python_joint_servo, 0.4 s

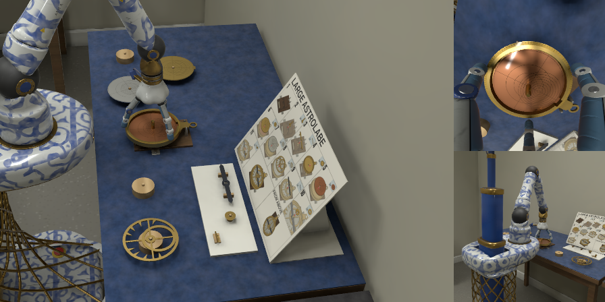R joints -28 29 -13 128 15 24 2, 400 97 58, 0 0 -100, 100 1 0, 142, tips 0 -82 147, 71 40 146, -72 40 146. Torso joints 531. Base. Camera 265 -1357 1266, 18 72 -67, 98 -19 6
arm.servo_j([-0.482, 0.500, -0.229, 2.241, 0.261, 0.421, 0.030])
arm.gripper.move(0.142)
arm.move_thumb(0.000, -0.082, 0.147)
arm.move_index(0.071, 0.040, 0.146)
arm.move_middle(-0.072, 0.040, 0.146)
torso.move(0.531)
base.move(0.000, 0.000, 0.000)

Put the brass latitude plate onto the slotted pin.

arm.servo_j([-0.486, 0.492, -0.233, 2.241, 0.257, 0.429, 0.033])
arm.move_thumb(0.000, -0.084, 0.146)
arm.move_index(0.073, 0.041, 0.146)
arm.move_middle(-0.073, 0.042, 0.145)
